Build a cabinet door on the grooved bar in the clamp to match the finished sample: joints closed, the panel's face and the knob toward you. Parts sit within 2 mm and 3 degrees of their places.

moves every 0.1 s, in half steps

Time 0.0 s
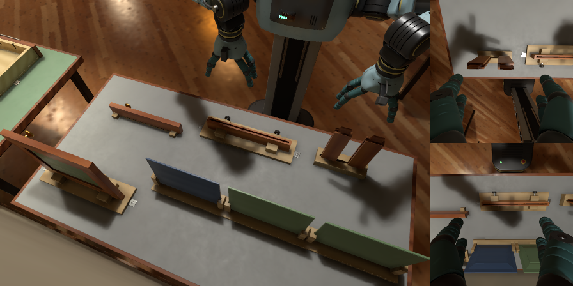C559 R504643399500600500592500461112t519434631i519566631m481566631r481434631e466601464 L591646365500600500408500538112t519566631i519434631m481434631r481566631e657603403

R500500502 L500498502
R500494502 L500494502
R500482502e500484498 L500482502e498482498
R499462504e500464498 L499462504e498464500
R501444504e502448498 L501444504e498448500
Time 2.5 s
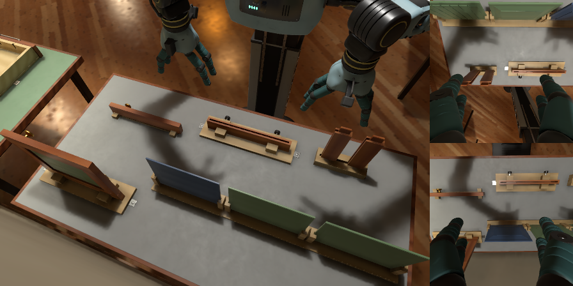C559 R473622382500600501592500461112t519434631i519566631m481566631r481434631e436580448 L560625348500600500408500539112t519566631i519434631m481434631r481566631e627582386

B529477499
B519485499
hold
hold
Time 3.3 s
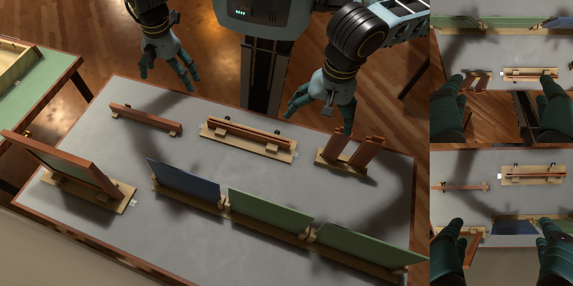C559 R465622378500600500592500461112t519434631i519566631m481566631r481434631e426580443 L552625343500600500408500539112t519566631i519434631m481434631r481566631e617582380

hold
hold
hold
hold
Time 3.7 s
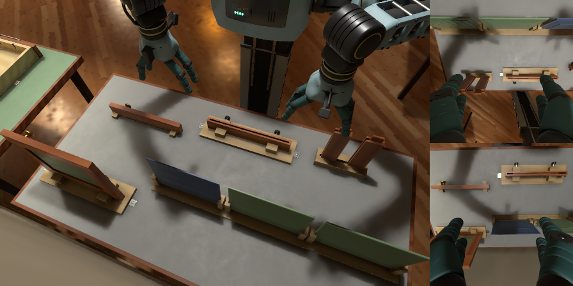C559 R464622378500600500592500461112t519434631i519566631m481566631r481434631e426580443 L551625343500600500408500539112t519566631i519434631m481434631r481566631e617582380

hold
hold
R492510507500496500500t500507500i500493500m500493500r500507500 L507508508500506500500t500493500i500507500m500507500r500493500
R486524516500490500500t500512500i500488500m500488500r500512500 L519518514500516500500t500488500i500512500m500512500r500488500
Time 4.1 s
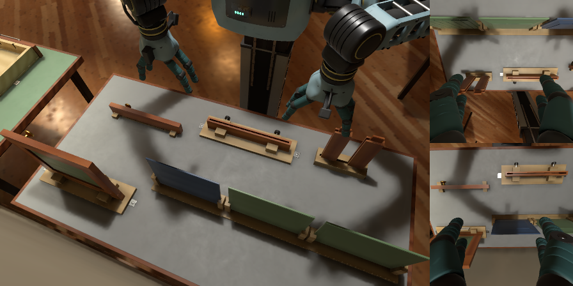C559 R464622377500600500592500461112t519435631i519565631m481565631r481435631e426580443 L551625343500600500408500540112t519565631i519435631m481435631r481565631e617582381

R471548531500478500500t500511500 L539536527500536500500t500488500i500512500m500512500r500488500
R456572542500466500500t500511499i500489499m500489499r500511499 L556552536500556500500t500489500i500511500m500511500r500489500
R442594551500454500500t500511500i500489500m500489500r500511500 L566564545500576500500t500489500i500511500m500511500r500489500
R435606558500442500500t500511500i500489500m500489500r500511500e446554562 L572568546500586500500t500489500i500511500m500511500r500489500
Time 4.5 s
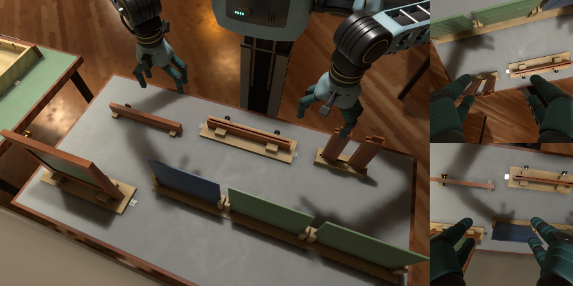C559 R458632383500600500597500477084t519451631i519551631m481551631r481449631e419586449 L559632348500600500422500562084t519550631i519449631m481449631r481551631e626588384

R432614561500434500500t500512500i500488500m500488500r500512500 L572568546500592500500t500489500i500511500m500511500r500489500
R431616563500426500500t500512500i500489500m500489500r500511500 L570566546500596498500t500489500i500511500m500511500r500489500
R431616563500422500500t500510500i500489500m500489500r500511500 L570566546500596498500t500489500i500511500m500511500r500489500
R429616563500420500500t500505500i500495500m500495500r500505500 L568566545500596498500t500495500i500510500m500510500r500489500
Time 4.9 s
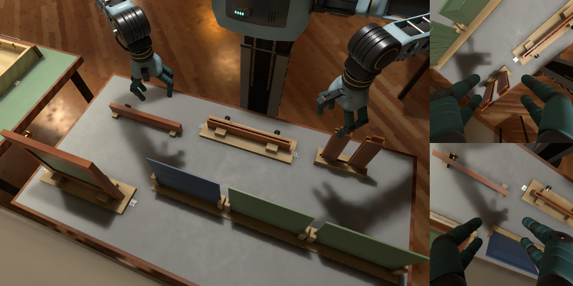C559 R447651392500600500599500516057t519465631i519538631m481538631r481462631e411596461 L570644355500600500464500593058t519536631i519462631m481462631r481539631e637599391

R429618563500418500500t500503500i500495500m500495500r500505500 L570570546500596498500t500495500i500505500m500505500r500495500
R429618563500418502500t500504499i500494499m500494499r500506499e480546574 L572572546500594498500t500499500i500501500m500501500r500499500
R431616563500420502500t500514497i500479496m500479496r500521496 L569574543500586498500t500490498i500513497m500513497r500488497
R431616563500422502500t500506499i500492499m500492499r500508499 L560572537502574498500t500499499i500502499m500502499r500498499
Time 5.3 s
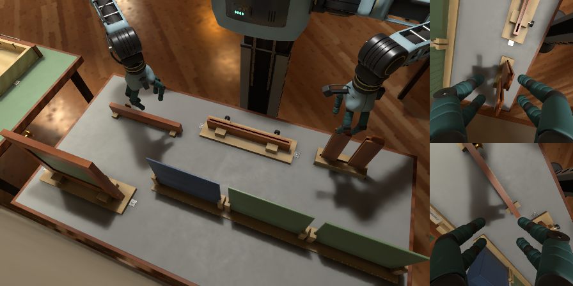C559 R435670402501600500582500558042t519471630i519530631m481530631r481470631e407604473 L582655361500600499515501599047t519531631i519468631m481468631r481532631e646610403

R431616563500426502500t500497501i500502501m500502501r500498501 L541562527502552498500t500490498i500515497m500515497r500485497e520546551
R432616561500430502500 L523548517500532500500t500503501i500496501m500496501r500503501e510528531
R435606558500440502500 L509528508500516500500t500503501i500496501m500496501r500504501e503514513
R442594551500452502500i500504500m500504500r500496500
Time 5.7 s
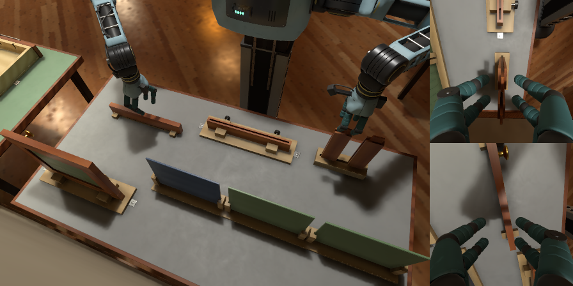C559 R424689411501600500553500585045t519469631i519530631m481530631r481470631e407610482 L587664365500600500538500592040t519528631i519473631m481473631r481527631e648616410

R457570538500466502500 L502504502
R472548527500478502500
R484524517
R494510509
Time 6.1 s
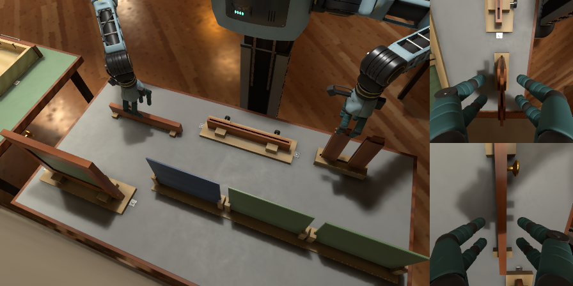C559 R418699417500600500539500592048t519468631i519532631m481532631r481468631e407612485 L587665365500600500539500592045t519531631i519469631m481469631r481531631e648616410

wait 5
R502498502 L502498502
hold
hold
L503512503t500495500i500505500m500505500r500495500
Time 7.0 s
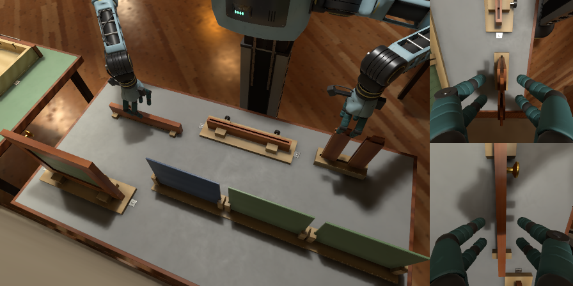C559 R418699417500600500539500592048t519468631i519532631m481532631r481468631e407612486 L587665365500600500539500592045t519531631i519469631m481469631r481531631e648616410

L503526503
L506544501t500495500i500505500m500505500r500495500
L506556501t500495500i500505500m500505500r500495500
L506560501t500495500i500505500m500505500r500495500
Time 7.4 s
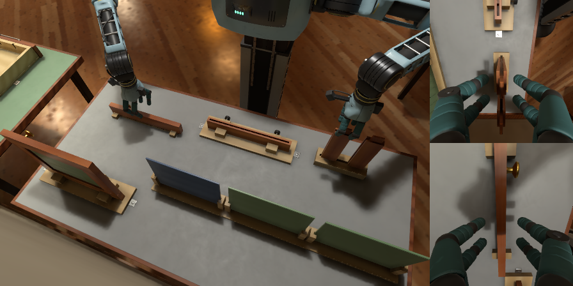C559 R418699417500600500539500592048t519468631i519532631m481532631r481468631e407612486 L588670365500600500539500592035t519525631i519474631m481474631r481526631e649617411

L503558503t500495500i500505500m500505500r500495500
L502544502t500495500i500505500m500505500r500495500
L502528502t500495500i500505500m500505500r500495500
L500514502t500495500i500505500m500505500r500495500
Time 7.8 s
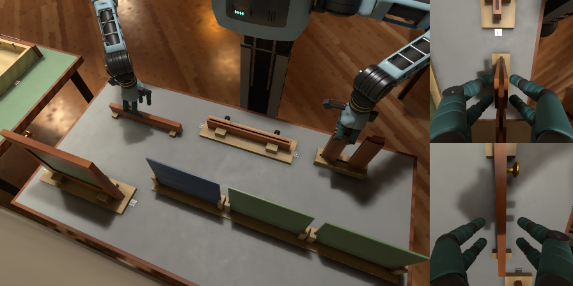C559 R418699417500600500539500592048t519468631i519532631m481532631r481468631e407612486 L588678365500600500539500592024t519520631i519479631m481479631r481521631e649616411

Lt500495500i500505500m500505500r500495500
Lt500495500i500505500m500505500r500495500
L502500502t500499500i500505500m500505500r500495500
Lt500498499i500502499m500502499r500498499
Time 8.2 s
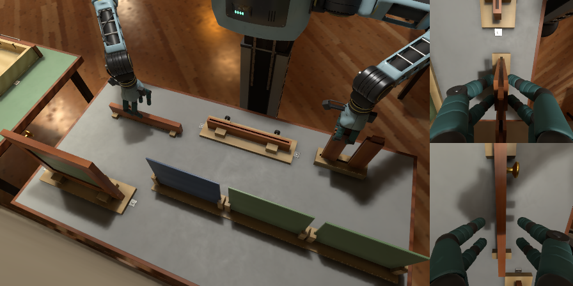C559 R418699417500600500539500592048t519468631i519532631m481532631r481468631e407612486 L588679365500600500539500592016t519516632i519483632m481484632r481516632e649616411

Lt500486494i500521491m500520491r500480491
Lt500473485i500537476m500537476r500463476
Lt500467478i500546463m500545464r500455464
L500492502t500468479i500545464
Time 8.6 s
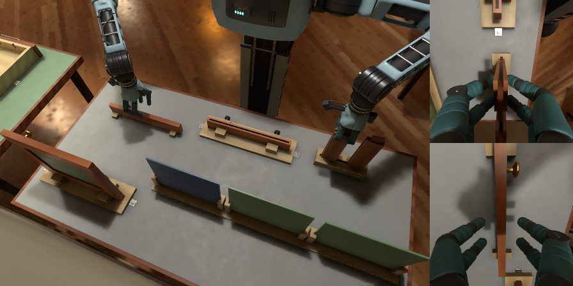C559 R418699417500600500539500592048t519468631i519532631m481532631r481468631e407612486 L588679365500600500539500592012t519513630i519485631m481485631r481514630e649616411

L500480502t500469480r500457466
L497460503500496500500
L493440505500490500500
L473430513500474500500
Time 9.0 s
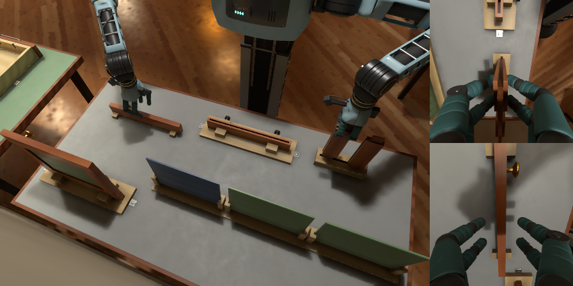C559 R418699417500600500539500592048t519468631i519532631m481532631r481468631e407612486 L587673365500600500536500593012t519513630i519485631m481485631r481513630e649616411

L442434524500452500500
L413446535500432500500
L395462541500418500500
L388474546502410500500
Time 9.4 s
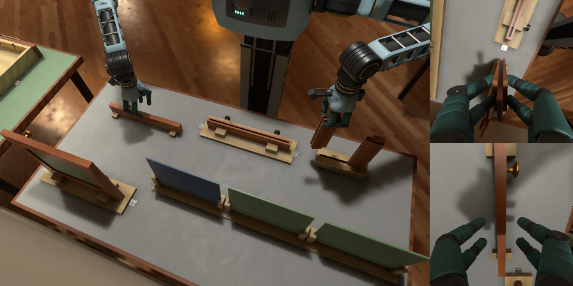C559 R418699417500600500539500592048t519468631i519532631m481532631r481468631e407612486 L574665370500600499500501600012t519513630i519485631m481485631r481513630e645611402

L390480546502406500500
L394486545502404502500
L399488544500404502500
L401490542500404502500e412444424
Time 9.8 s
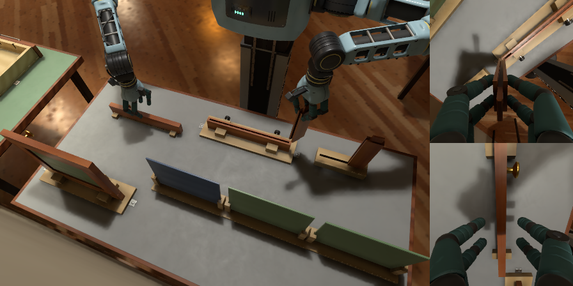C559 R418699417500600500539500592048t519468631i519532631m481532631r481468631e407612486 L557662377501600500449501586012t519513630i519485631m481485631r481513630e634601387

L403490541500404502500
L404490539500404502500
L406490539500402502500
L406492539499402504500
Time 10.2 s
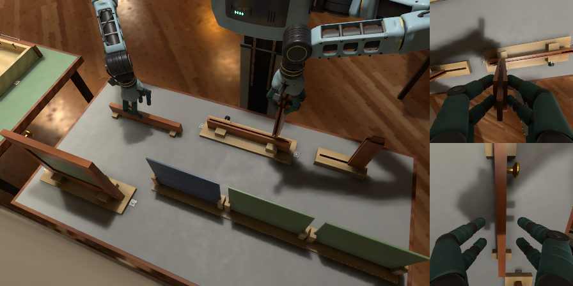C559 R418699417500600500539500592048t519468631i519532631m481532631r481468631e407612486 L541661383502600500412502548012t519513630i519485631m481485631r481513630e618593376

L406492539499402504500e393462463
L406492539499404504500e392464471
L406492539502404502500e388464480
L404492539502404502500
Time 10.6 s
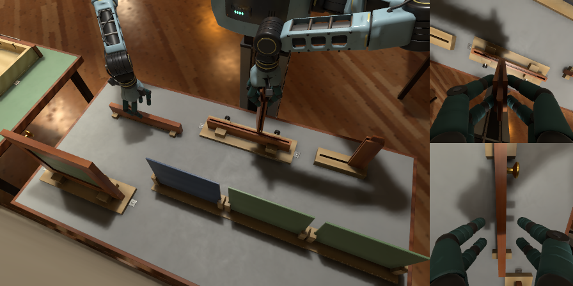C559 R418699417500600500539500592048t519468631i519532631m481532631r481468631e407612486 L528660388501600500400501503012t519513630i519485631m481485631r481513630e600587371

L402490538500404502500t500470481i500545463m500544464
L399490540500404502500
L395490543500404502500
L390490544500404502500
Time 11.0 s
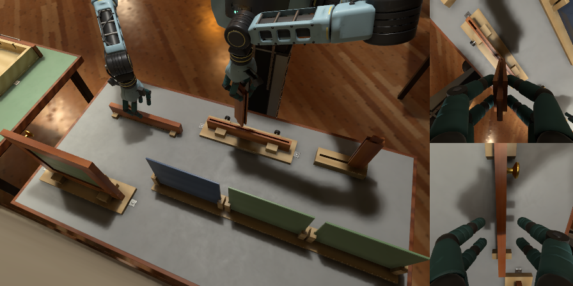C559 R418699417500600500539500592048t519468631i519532631m481532631r481468631e407612486 L512658394501600500413501451012t519513630i519485631m481485631r481513630e581583371

L384490547500404502500
L386494545499412504500
L397504542499424504500
L421514534499444504500
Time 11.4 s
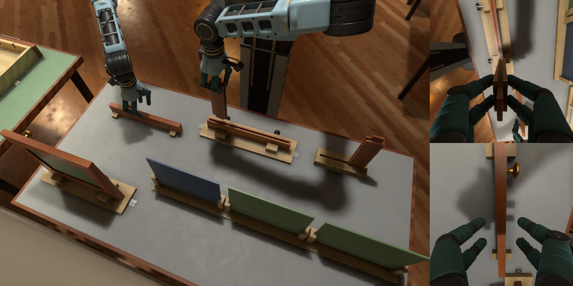C559 R418699417500600500539500592048t519468631i519532631m481532631r481468631e407612486 L492658402501600500450501413012t519513630i519485631m481485631r481513630e562581376

L453522521499464504500
L478520510500480502500
L493514503
L500506502500496502500
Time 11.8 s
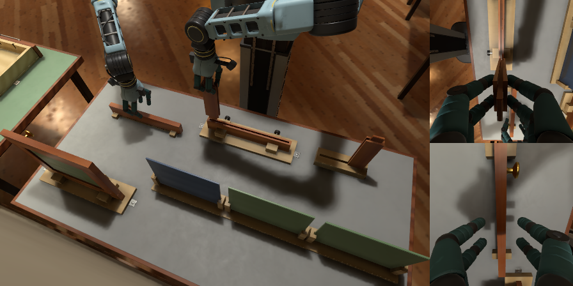C559 R418699417500600500539500592048t519468631i519532631m481532631r481468631e407612486 L487661404501600500461501408012t519513630i519485631m481485631r481513630e555582378

hold
hold
hold
L503502505
L507506508
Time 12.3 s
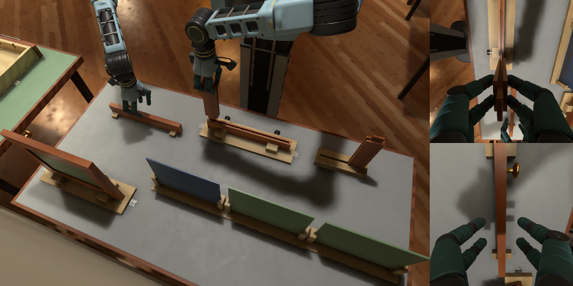C559 R418699417500600500539500592048t519468631i519532631m481532631r481468631e407612486 L487661404500600500461500408012t519513630i519485631m481485631r481513630e555582378

L507510508
L505510505
hold
hold
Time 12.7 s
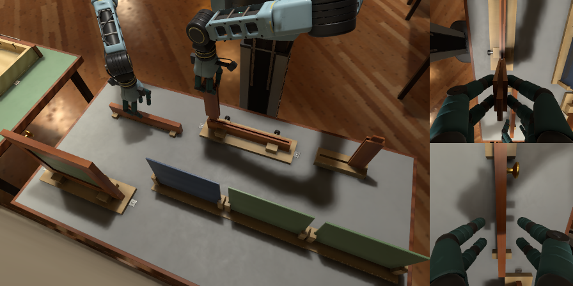C559 R418699417500600500539500592048t519468631i519532631m481532631r481468631e407612486 L487663405500600500461500408012t519513630i519485631m481485631r481513630e555582378

Lt500471482
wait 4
L504500501
hold
hold
L506500501
hold
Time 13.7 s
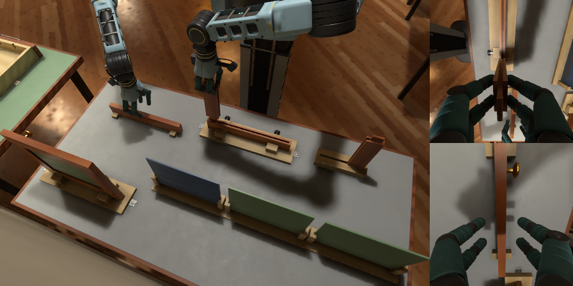C559 R418699417500600500539500592048t519468631i519532631m481532631r481468631e407612486 L488663405500600500461500408012t519513630i519485631m481485631r481513630e555583378

L505504503
L505508503
L505512503
L504514501
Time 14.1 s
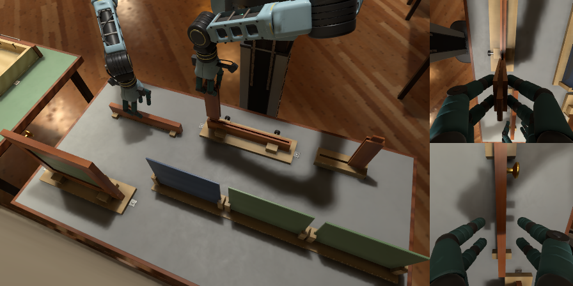C559 R418699417500600500539500592048t519468631i519532631m481532631r481468631e407612486 L488665405500600500461500408012t519513630i519485631m481485631r481513630e555583378

L503514497502502500500
L503512495504502501500e500504498
L504512493504502501500e503508495
L503512495504502501500e503508495
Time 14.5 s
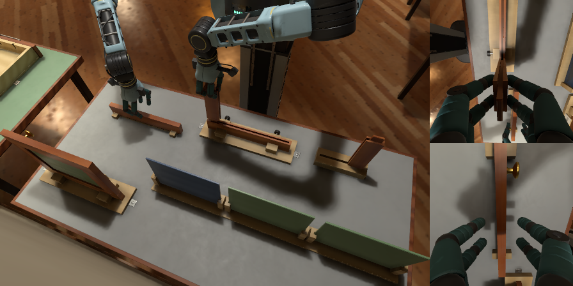C559 R418699417500600500539500592048t519468631i519532631m481532631r481468631e407612486 L488667404500600502460502408012t519513630i519485631m481485631r481513630e555584378

L505512497
L504512499
L504498501
hold
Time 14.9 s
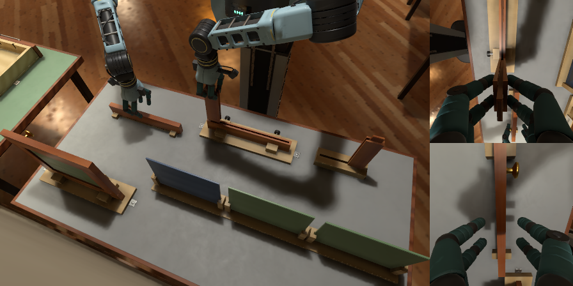C559 R418699417500600500539500592048t519468631i519532631m481532631r481468631e407612486 L488668404500600503460502408012t519513630i519485631m481486630r481513630e555585377

hold
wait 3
Lt500471483i500545462m500544463
L502502500
L502506500
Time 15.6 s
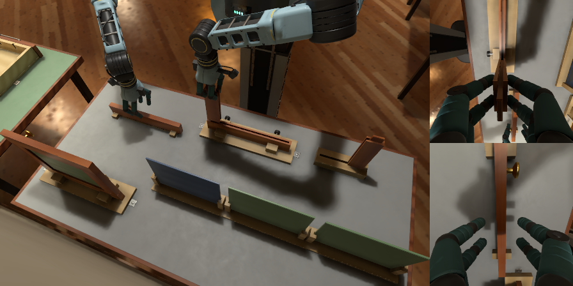C559 R418699417500600500539500592048t519468631i519532631m481532631r481468631e407612486 L488668404500600503460502408011t519513630i519485631m481486630r481513630e555585377

L500512502
L502516502
L502520500502502500500
L504498499500500500500
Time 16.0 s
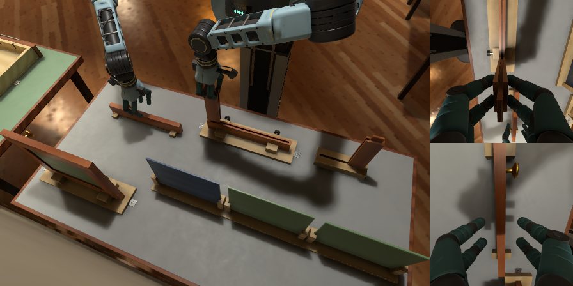C559 R418699417500600500539500592048t519468631i519532631m481532631r481468631e407612486 L488668404500600502460502408011t519513630i519485630m481486630r481514630e555585377

L504498499t500469480i500544465m500544465r500457465
hold
hold
hold
